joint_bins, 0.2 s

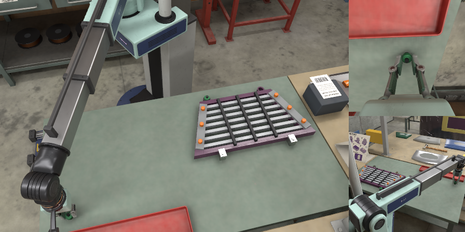R joints -43 86 196 196 0 -85 -21, 676 577 29, 0 0 -100, 89 -45 0, 23. Torso joints 680. Base. Camera 583 1005 965, -36 -44 -82, -77 63 -1

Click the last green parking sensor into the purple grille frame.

128 132 127 127 128 124 128 0 128 128 128 128
